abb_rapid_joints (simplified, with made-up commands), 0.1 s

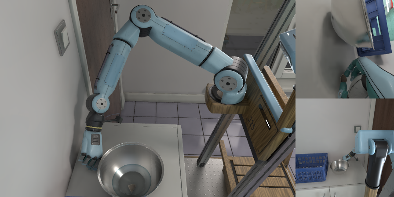R joints 22 63 59 105 -26 13 -93, 795 250 806, 45 21 -87, -41 91 0, 7, tips 18 31 106, 18 61 108, 6 44 66, -10 41 60, -22 40 53. Torso joints 560. Camera 553 783 1604, 2 -76 -65, -100 -4 1
MoveAbsJ [22.1,63.2,58.8,105.1,-25.8,13.4,-93.1], v10, fine, tool0;
g_MoveTo 6.8;
Set_thumb [17.9,30.8,106.4];
Set_index [18.0,60.8,107.8];
Set_middle [6.3,44.3,66.4];
Set_ring [-9.8,41.2,59.7];
Set_little [-21.6,40.3,53.5];
Set_torso [560.1];

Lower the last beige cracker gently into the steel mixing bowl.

MoveAbsJ [25.6,57.9,61.0,106.8,-23.4,15.2,-90.2], v300, fine, tool0;
g_MoveTo 5.0;
Set_thumb [16.9,30.8,105.4];
Set_index [18.2,57.7,106.1];
Set_middle [6.3,44.3,67.4];
Set_ring [-9.9,42.2,58.7];
Set_little [-21.6,40.3,54.5];
